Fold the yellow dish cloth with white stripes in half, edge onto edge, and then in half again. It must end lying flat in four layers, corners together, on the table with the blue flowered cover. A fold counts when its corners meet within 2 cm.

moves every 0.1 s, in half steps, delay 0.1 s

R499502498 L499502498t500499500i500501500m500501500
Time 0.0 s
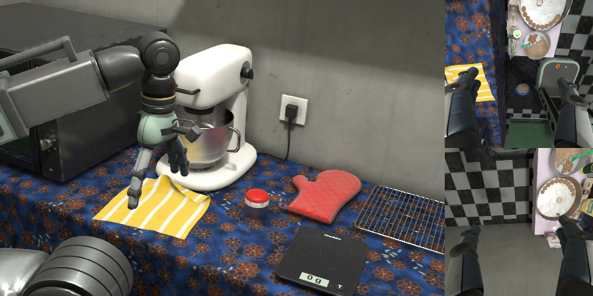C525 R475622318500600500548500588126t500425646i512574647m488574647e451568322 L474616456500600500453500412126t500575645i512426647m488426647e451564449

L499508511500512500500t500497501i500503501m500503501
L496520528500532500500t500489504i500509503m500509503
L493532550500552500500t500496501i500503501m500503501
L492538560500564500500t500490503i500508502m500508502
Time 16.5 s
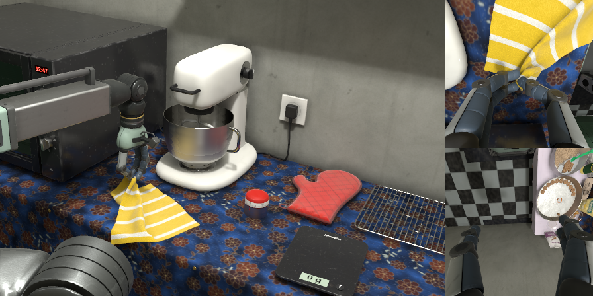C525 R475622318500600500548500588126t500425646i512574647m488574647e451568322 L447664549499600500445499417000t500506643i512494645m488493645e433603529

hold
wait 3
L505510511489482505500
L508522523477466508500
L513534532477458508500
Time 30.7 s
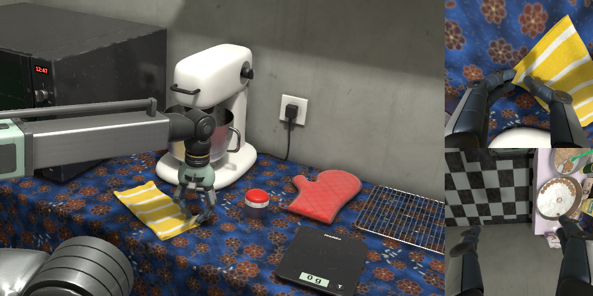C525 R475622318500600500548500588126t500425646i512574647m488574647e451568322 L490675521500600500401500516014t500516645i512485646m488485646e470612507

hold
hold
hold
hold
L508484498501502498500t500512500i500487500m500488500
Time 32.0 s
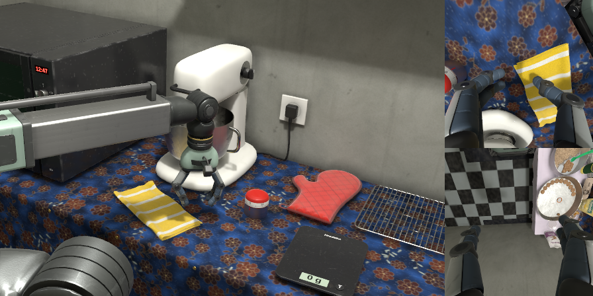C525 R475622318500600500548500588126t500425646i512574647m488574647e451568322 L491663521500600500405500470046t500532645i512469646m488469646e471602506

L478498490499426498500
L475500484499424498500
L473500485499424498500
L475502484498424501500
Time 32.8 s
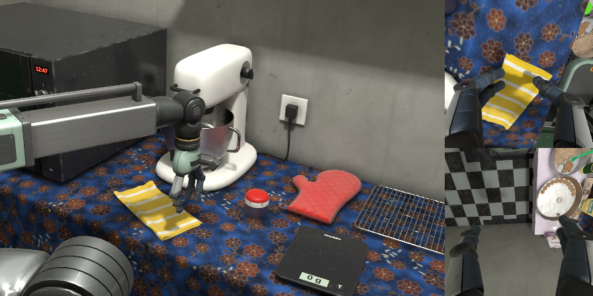C525 R475622318500600500548500588126t500425646i512574647m488574647e451568322 L484663518501600500461500408046t500532645i512469646m488469646e464602502

L483506490502424501500
L485508490502424501500
L485508490504424501500
L485510490504426501500
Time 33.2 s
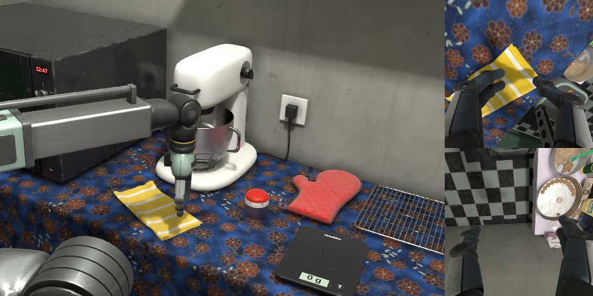C525 R475622318500600500548500588126t500425646i512574647m488574647e451568322 L481664516500600501504501400046t500532645i512469646m488469646e461602500

L487510491504426501500
L487510491504426501500
L488508493504430501500
L490506494504450499500
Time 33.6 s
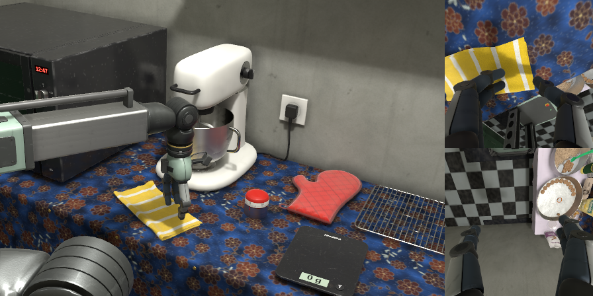C525 R475622318500600500548500588126t500425646i512574647m488574647e451568322 L479665515498600503545504411046t500532645i512469646m488469646e460604498

L495504495502472499500
hold
L499500498
hold
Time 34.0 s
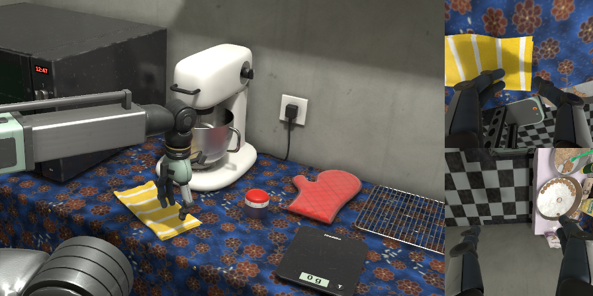C525 R475622318500600500548500588126t500425646i512574647m488574647e451568322 L478666514497600504560505420046t500532645i512469646m488469646e459604497

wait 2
L500504500
L504518499
L508536500
L508548500
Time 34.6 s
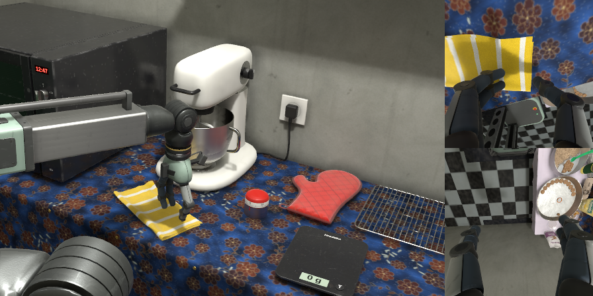C525 R475622318500600500548500588126t500425646i512574647m488574647e451568322 L478667514497600504560505420046t500532645i512469646m488469646e459605497

L508554500
L504552499
L502546499
L499534498
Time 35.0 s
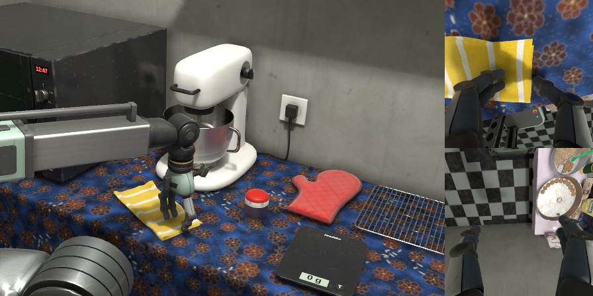C525 R475622318500600500548500588126t500425646i512574647m488574647e451568322 L480676514497600504560505420046t500532645i512469646m488469646e461612497

hold
L498516501t500501501
L498510501t500502501
L497508503503500503500t500498501i500503500m500503500
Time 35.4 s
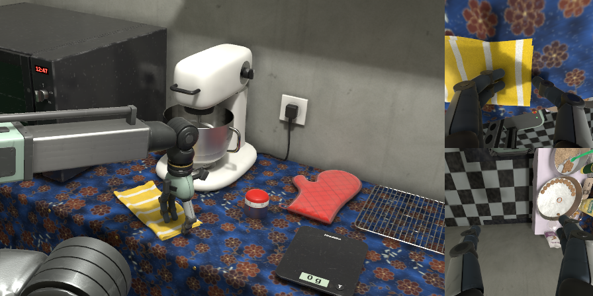C525 R475622318500600500548500588126t500425646i512574647m488574647e451568322 L480677514498600503560504420045t500531644i512469646m488469646e461614497

L495506504t500493499i500507499m500507499
L493506506t500488498i500510498m500510498
L492506509505500505500
L492504509t500488497i500509498m500509498
L493504506t500489498i500509499m500509499
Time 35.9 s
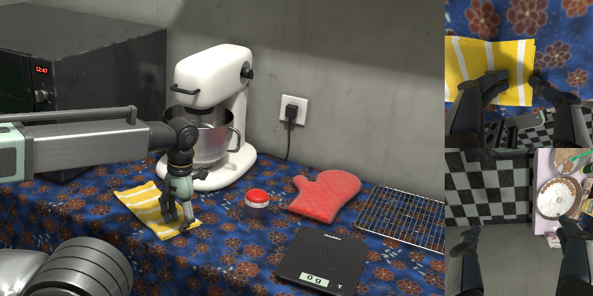C525 R475622318500600500548500588126t500425646i512574647m488574647e451568322 L479677515497600504559505420028t500523643i512477645m488477645e461614498

L493504506503500503500t500491498i500508499m500508499
L493502506t500493499i500507499m500507499
L495502505505500503500t500494499i500506499m500506499
L495504505t500495499i500506499m500505499
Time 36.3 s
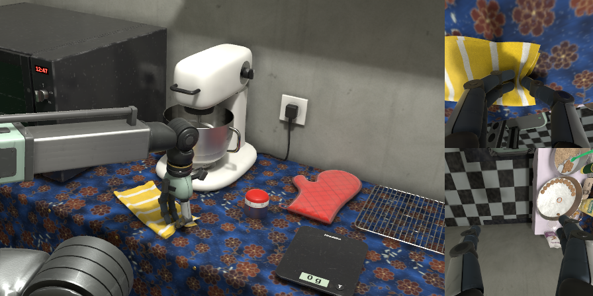C525 R475622318500600500548500588126t500425646i512574647m488574647e451567322 L478677516495600506559508420008t500512641i512486644m488486644e461614498

L495504505505500503500t500495499i500505499m500505499
L493506506505500503500i500505500m500504500
L493506506t500496499m500504500
L493506506t500495499i500504500m500504500
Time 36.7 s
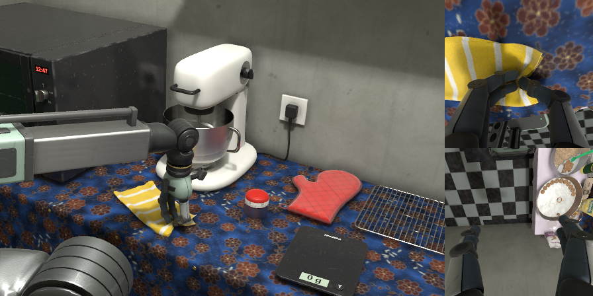C525 R475622318500600500548500588126t500425646i512574647m488574647e451567322 L477678518494599509559511420000t500508641i512492643m488491643e461615498

L493506506501498502500i500504499
L492506509t500494498m500504499
L492506509t500493498i500504499
L492504509m500504499
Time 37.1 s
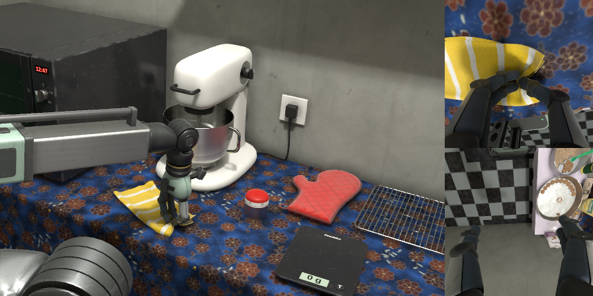C525 R475622318500600500548500588126t500425646i512574647m488574647e451568322 L477677518493599510559512420000t500508641i512493643m488493644e461615498

Li500505499m500505499
L495506504t500493497
Lt500492497m500506498
Li500506498
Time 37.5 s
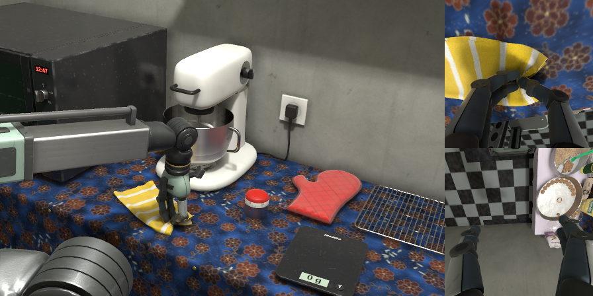C525 R475622318500600500548500588126t500425646i512574647m488574647e451568322 L476677519493599509560512421000t500508642i512494644m488493644e460614499

hold
Lm500506498
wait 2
L497488503492502494500t500491497
L493470506485502490500
L491450511484502488500t500491496i500506497m500507497
L487440514487500491500t500491496i500507497m500508497
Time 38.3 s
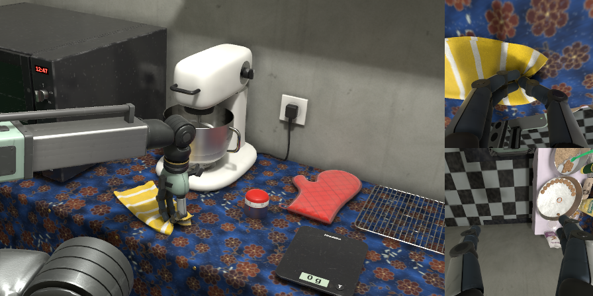C525 R475622318500600500547500588126t500425646i512574647m488574647e451568322 L475676520495600506559508420000t500507643i512494645m488493645e459613501

L480436524
L471438537
L462446550499500498500
L458456556t500490495i500508497
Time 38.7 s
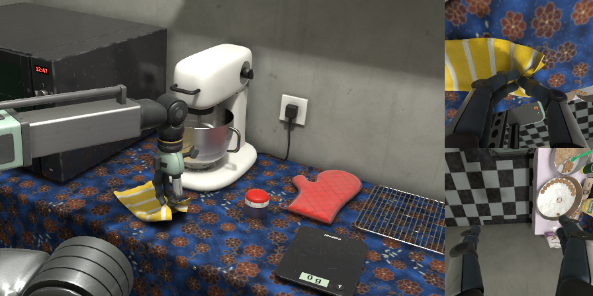C525 R475622318500600500548500588126t500425646i512574647m488574647e451567322 L473665524499600500560501420000t500507643i512494645m488493645e454604507

L454472559
L456482556
L468492540
hold
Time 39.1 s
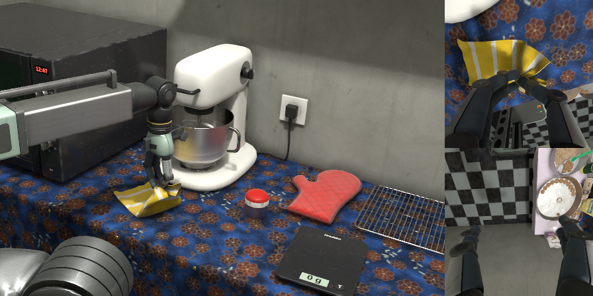C525 R475622318500600500548500588126t500425646i512574647m488574647e451568322 L466659533500600500559500420000t500507643i512494645m488493645e448599515

hold
hold
hold
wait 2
L486506516
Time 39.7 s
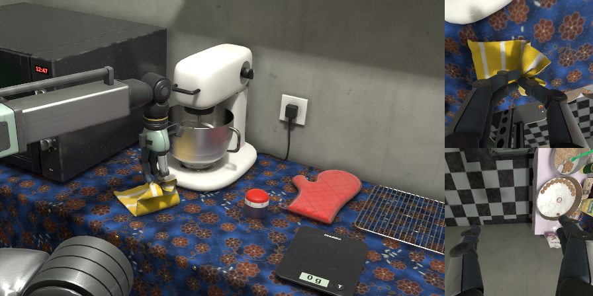C525 R475622318500600500548500588126t500425646i512574647m488574647e451568322 L464659536500600500559500420000t500507643i512494645m488493645e446599517

L474512532500498500500
L460524549
L458536551
L464546543
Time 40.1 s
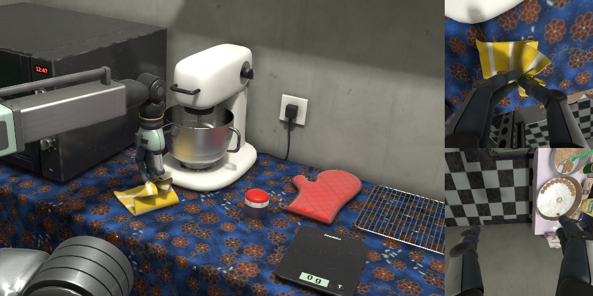C525 R475622318500600500548500588126t500425646i512574647m488574647e451568322 L459661541500600500560500420000t500507643i512494645m488493645e444600521

L474552532
L485552519
L491546511
L495532505
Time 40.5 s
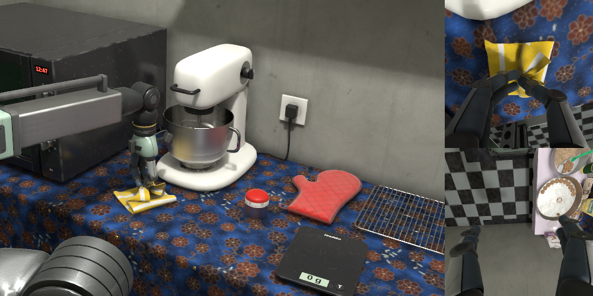C525 R475622318500600500548500588126t500425646i512574647m488574647e451568322 L455669547500600500560500420000t500507643i512494645m488493645e440607527

hold
hold
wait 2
L504492491
L505484482
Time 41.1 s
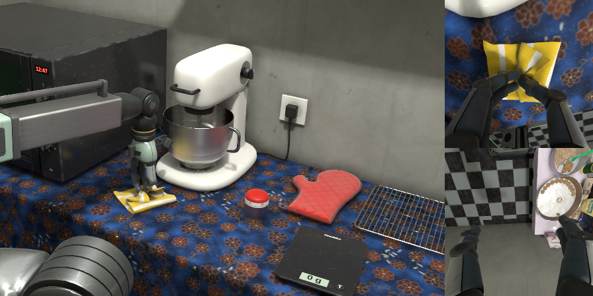C525 R475622318500600500548500588126t500425646i512574647m488574647e451568322 L455672548500600500560500420000t500507643i512494645m488493645e439610528

L508492477
L507506479
L504514486
hold
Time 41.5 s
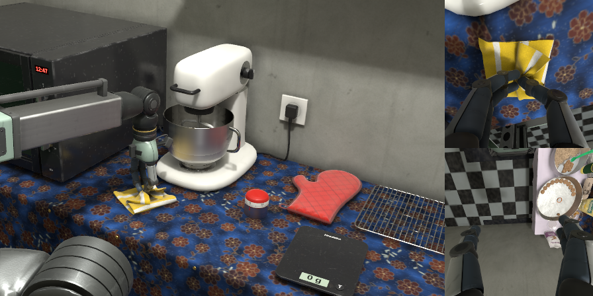C525 R475622318500600500548500588126t500425646i512574647m488574647e451568322 L456671545500600500560500420000t500507643i512494645m488493645e440609525

hold
hold
L503494495
L506484490498502501500
L508474485
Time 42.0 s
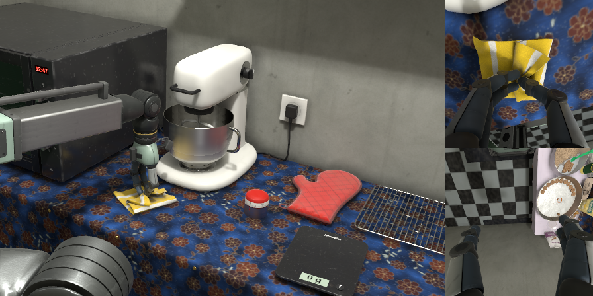C525 R475622318500600500548500588126t500425646i512574647m488574647e451568322 L456672544500600500560500420000t500507643i512494645m488493645e440610525

L509468481
L510470483
L507478488
L499492498
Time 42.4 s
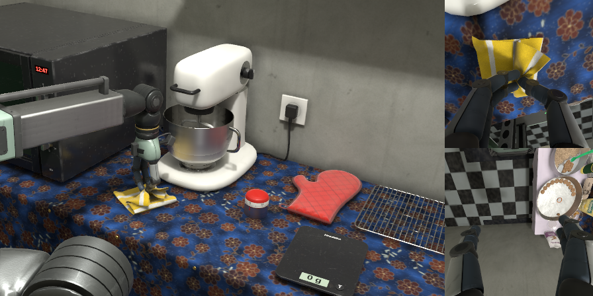C525 R475622318500600500548500588126t500425646i512574647m488574647e451568322 L458667542500600500559500420000t500507643i512494645m488493645e442606523

L493502506
L489514512
L487522514
L489526512
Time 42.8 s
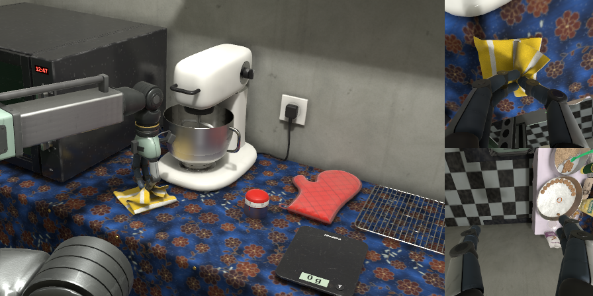C525 R475622318500600500548500588126t500425646i512574647m488574647e451568322 L457667542500600499559500420000t500507643i512494645m488493645e441605523

L490526509
L493524506
L497520503
hold
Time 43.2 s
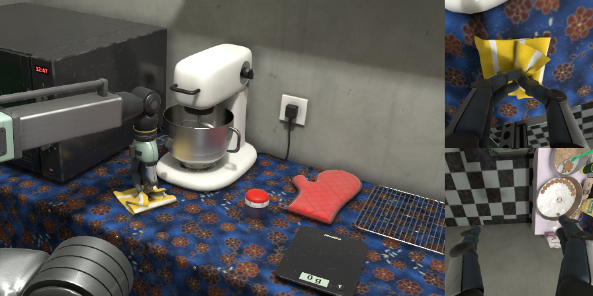C525 R475622318500600500548500588126t500425646i512574647m488574647e451568322 L456671544500600499559500420000t500507643i512494645m488493645e440609525

hold
hold
hold
L496500501t500491496i500506497m500507497
L495500504t500498499i500501499m500502499
